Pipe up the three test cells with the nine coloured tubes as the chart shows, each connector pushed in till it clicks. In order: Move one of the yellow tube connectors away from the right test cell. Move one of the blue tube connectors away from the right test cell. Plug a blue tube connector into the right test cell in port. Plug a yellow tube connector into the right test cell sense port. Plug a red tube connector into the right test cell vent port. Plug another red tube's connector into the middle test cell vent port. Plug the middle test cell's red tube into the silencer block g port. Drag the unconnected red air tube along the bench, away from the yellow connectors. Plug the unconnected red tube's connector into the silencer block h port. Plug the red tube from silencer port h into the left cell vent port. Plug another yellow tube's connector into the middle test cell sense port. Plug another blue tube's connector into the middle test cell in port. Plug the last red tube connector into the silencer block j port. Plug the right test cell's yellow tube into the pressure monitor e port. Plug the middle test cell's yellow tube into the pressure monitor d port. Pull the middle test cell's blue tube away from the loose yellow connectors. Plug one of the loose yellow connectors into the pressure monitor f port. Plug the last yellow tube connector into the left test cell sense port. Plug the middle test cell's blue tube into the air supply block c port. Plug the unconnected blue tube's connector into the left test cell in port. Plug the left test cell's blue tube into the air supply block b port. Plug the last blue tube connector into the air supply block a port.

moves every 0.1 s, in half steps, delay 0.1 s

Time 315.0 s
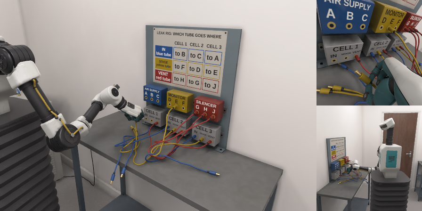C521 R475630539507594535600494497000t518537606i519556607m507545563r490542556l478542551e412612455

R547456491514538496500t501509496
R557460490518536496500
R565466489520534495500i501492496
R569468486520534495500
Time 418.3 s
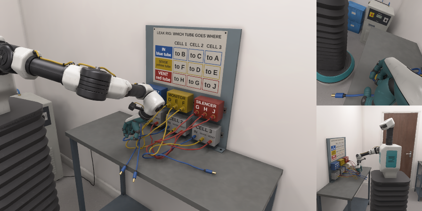C521 R470636486485596475427506568011t517529607i517566608m507544574r490540566l479539559e451550433

R482538458516464498500
R482536460516464496500
R483530466516464496500
R486526474516468496500
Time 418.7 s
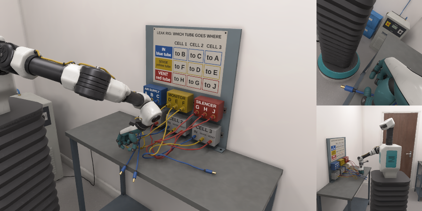C521 R468644479493598484412501548011t517529607i517566608m507544574r490540566l479539559e451550431

R490524487512474498500
R496522499508484499500
R499514504504492497500
hold
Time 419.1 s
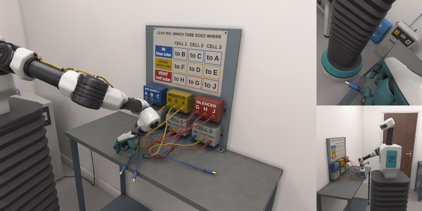C521 R467649477496599490407500536011t517529607i517566608m507544574r490540566l479539559e448558429

hold
hold
hold
R492510487500510502500t500498500i500501500
R488524473499520504500
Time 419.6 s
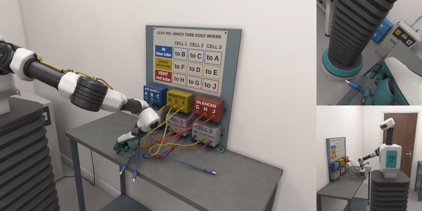C521 R467650477496599490407500536011t517529607i517566608m507544574r490540566l479539559e448557429

R488534469498526502500
R489538477502528498500
R492538487503526495500
R498534498503520495500
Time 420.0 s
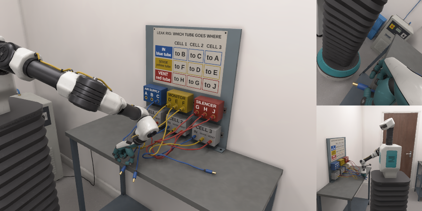C521 R465658472494599491415499553013t517527607i517566608m507544574r490540566l479539559e447558427

R503532508502512498500
R506528511
R501516510
Rm499500501
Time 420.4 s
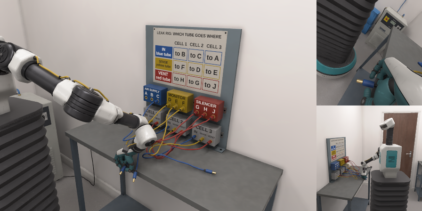C521 R466664473494600493419499559013t517527607i517566608m507544572r490540565l479539559e443567425

R502502502r500501501
Rm499500503
hold
Rm500500504r500500502
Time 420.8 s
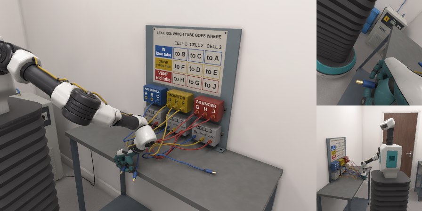C521 R466664473494600493419500559013t517527607i517567608m506544571r490540565l479539559e443568426

hold
Rm500500505
R503506504
R503510508m500500505
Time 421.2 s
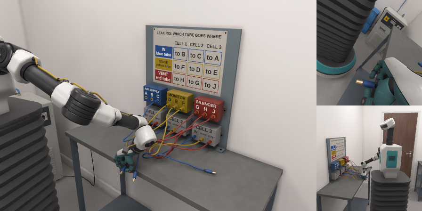C521 R466664473495600493419500559013t517527607i517567608m506543572r490540566l479539559e443568426

R503512508m500500506
R505510507m500501507r500501502
hold
Rm499501508
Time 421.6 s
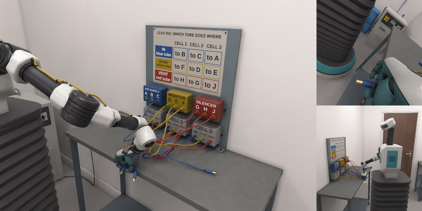C521 R466665473495600494419499558013t517527607i517567608m507543571r490540565l479539559e442570426

hold
Rm499501509
hold
Rt500505500i500495500m500501505r500500501
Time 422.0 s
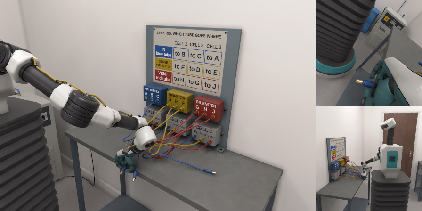C521 R466665473495600494419499558013t517527607i517567608m506543572r490540565l479539559e442569426

Rm500501503
Ri500495500
Rt500498500i501495500
Ri501495500
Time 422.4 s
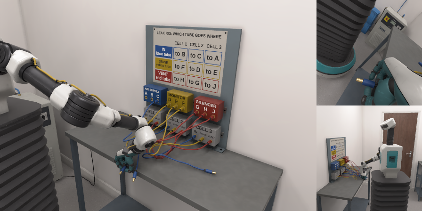C521 R466665473495600494419499558007t517530607i518562608m506543571r490540565l479539559e442570426

Ri501495500m500500504
Ri500495500
Ri500495500
Ri500495499
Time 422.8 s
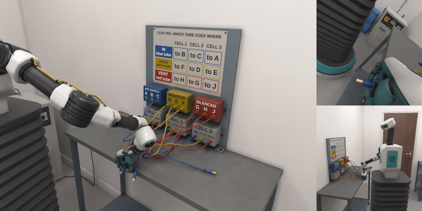C521 R466665473495600494419499558007t517528607i519556608m506543570r490540565l479539559e442570426

Ri501494499
Rt500503499i500498499
Rt501507498i501495497m500500502r500501499l500500498
Rt501511496i502492494m500501499r500500497l501500497
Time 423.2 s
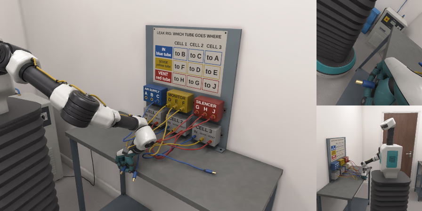C521 R466665473495600494419499558004t517530607i519553608m506543570r490540564l479539559e442570426

Rt501511495i502490494m500500497
Ri502490494m500500498r500500497l501501497
Rt500509496i500491496m501501498r500500497
Rt500509497i501493496m501500498l500500498
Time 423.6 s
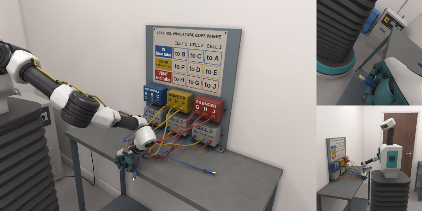C521 R465665474494600494418499557000t518535605i520547605m505546566r491540561l479540555e442570426

Rt500509497i501493496m501500498r499500497l500500498
Rt501510496i502492495l500500498
R508506501t501509496i501492495m501499499
R506496499t500505498i500499497m501498501r500500501l500500501
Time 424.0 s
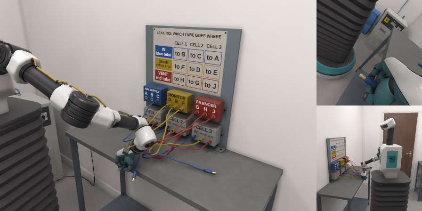C521 R465665474494600494418498557000t518537606i520547607m505547565r490540558l479540553e442570426

R506486499t500497501i499510500m501499503r500499503l501499502
R502484500t500492501i498517501m500498506r500500505l500499505
Rt500491501i498517502r500500504
Rt499491501m500499505r500500503l500500503
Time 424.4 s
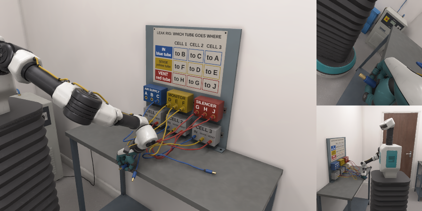C521 R467664474494600493419500558005t518532607i518559607m506545569r490539562l479539556e444566426

Rt499494499m500500505r500500502l501500502
Rt500499499m500500504r500500502
Rm500499503l500500501
Rt500502500m500499501r500501501
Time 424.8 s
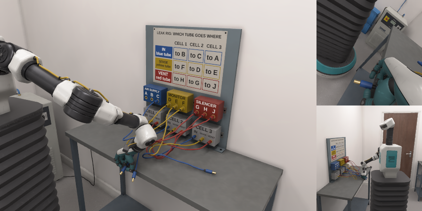C521 R466663473494600492419500559014t517526606i518566608m506544574r490539565l479539559e443566426

Rr500501501
hold
R497496505
hold
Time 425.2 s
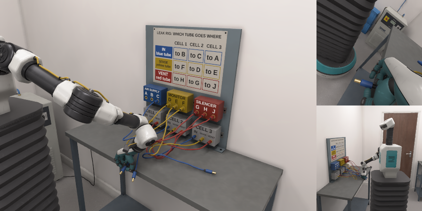C521 R466663473494600492419500559013t517527606i518566608m506543575r490540566l478539559e443566426

hold
hold
R502498498
R503498495
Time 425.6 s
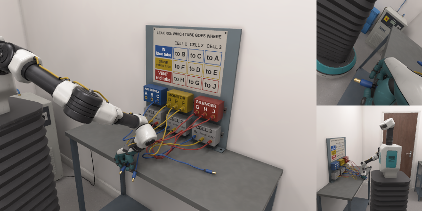C521 R466663474494600492419500559013t517527606i518566608m506543575r490540566l478539559e443566426

R503498495
hold
hold
hold
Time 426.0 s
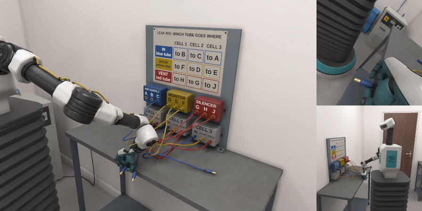C521 R467663473494600492419500559013t517527606i518566608m506543575r490540566l478539559e443567426

Rt500505500i500495500
hold
Ri500495500
Rt500498500i501495500
Ri501495500
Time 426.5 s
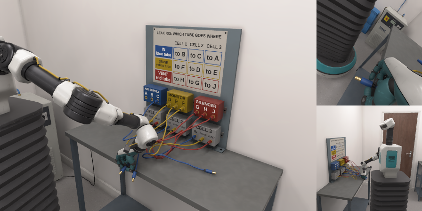C521 R467663473494600492419500559007t517530607i518562608m506543574r490540566l478539559e443567426

Ri501494499
Ri500494499
Ri500495500
Ri500495500
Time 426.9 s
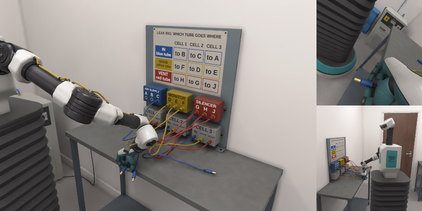C521 R467663473494600492419500559007t517527607i519555608m506543574r490540566l478539559e443567426

Rt501505498i501497498m500500499
Rt501509497i501494496m500500497r500500497l501501498
Rt501512495i502492494
Ri502491495m500500497r500500497l501501497
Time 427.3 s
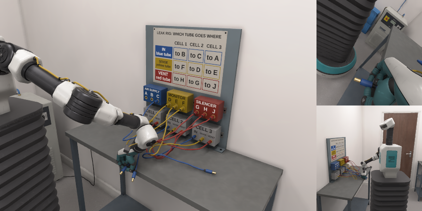C521 R467664473494600492419500559003t518531607i519555608m506543572r490540564l479539558e443567426

Rt500510495i502489494m500500497r500500497
Rm500500497l500500498
Rm500500497r500500497l500500498
hold
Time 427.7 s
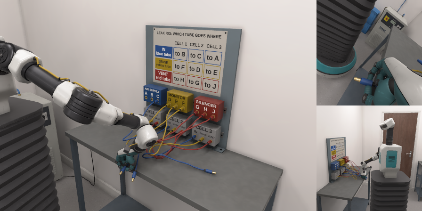C521 R467664473494600492419500559002t518533607i520556609m506543569r490540561l479540556e443567426

R496494501t501509495i501487493m500500497r500501497l500501498
R496490503
R499482504m500500497r500501498l500501498
R501472506
